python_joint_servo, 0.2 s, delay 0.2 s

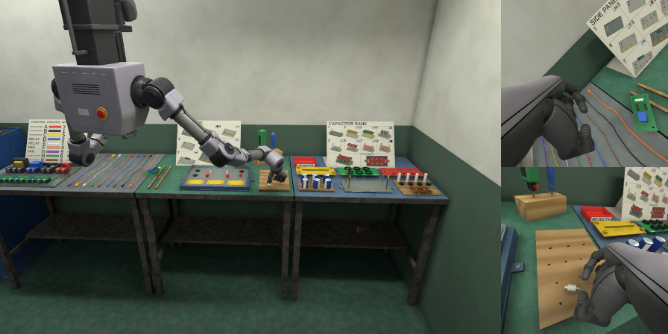R joints 11 39 60 61 -43 3, 495 -562 827, 10 38 -92, 91 -41 -6, 9, tips 16 29 107, 22 62 109, 5 44 73, -11 40 65, -27 37 59. L joints 3 11 124 9 -90 6, 461 309 1006, 0 1 -100, -100 0 0, 9, tips 15 -29 108, 22 -63 110, 5 -44 74, -11 -40 66, -27 -38 60. Torso joints 552. Base. Camera -1017 -949 1599, 87 29 -40, 32 -95 -1
right.servo_j([0.193, 0.680, 1.055, 1.063, -0.752, 0.047])
right.gripper.move(0.009)
right.move_thumb(0.016, 0.029, 0.107)
right.move_index(0.022, 0.062, 0.109)
right.move_middle(0.005, 0.044, 0.073)
right.move_ring(-0.011, 0.040, 0.065)
right.move_little(-0.027, 0.037, 0.059)
left.servo_j([0.048, 0.195, 2.167, 0.157, -1.565, 0.103])
left.gripper.move(0.009)
left.move_thumb(0.015, -0.029, 0.108)
left.move_index(0.022, -0.063, 0.110)
left.move_middle(0.005, -0.044, 0.074)
left.move_ring(-0.011, -0.040, 0.066)
left.move_little(-0.027, -0.038, 0.060)
torso.move(0.552)
base.move(0.000, 0.000, 0.000)

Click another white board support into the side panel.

right.servo_j([0.307, 0.617, 0.876, 1.085, -0.747, -0.126])
right.gripper.move(0.010)
right.move_index(0.022, 0.065, 0.109)
right.move_middle(0.005, 0.043, 0.075)
right.move_ring(-0.011, 0.040, 0.066)
left.servo_j([0.047, 0.193, 2.168, 0.155, -1.565, 0.103])
left.move_thumb(0.015, -0.030, 0.108)
left.move_middle(0.005, -0.043, 0.073)
left.move_ring(-0.011, -0.040, 0.065)
left.move_little(-0.027, -0.038, 0.059)
